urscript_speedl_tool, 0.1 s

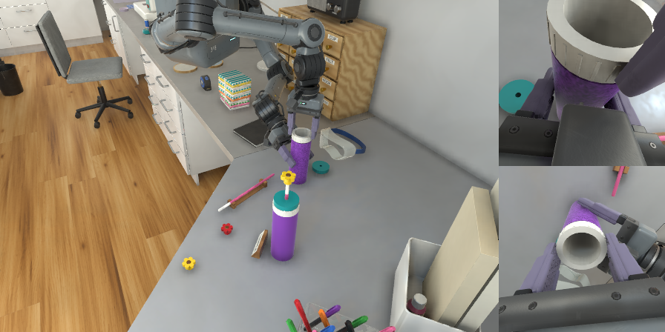R 158 549 891, 0 100 1, -92 0 39, 61. L 161 649 886, 50 46 -73, -82 1 -57, 65. Base. Camera 1567, 0 61 80, 100 1 0

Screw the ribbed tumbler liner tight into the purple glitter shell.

speedl(in_tool([0.009, 0.000, 0.001, -0.01, 0.00, 1.96]), a=5) # right
rq_move(116) # right
speedl(in_tool([0.000, 0.000, 0.000, 0.00, 0.00, 0.00]), a=5) # left
rq_move(107) # left
set_base([0.000, 0.000, 0.00])
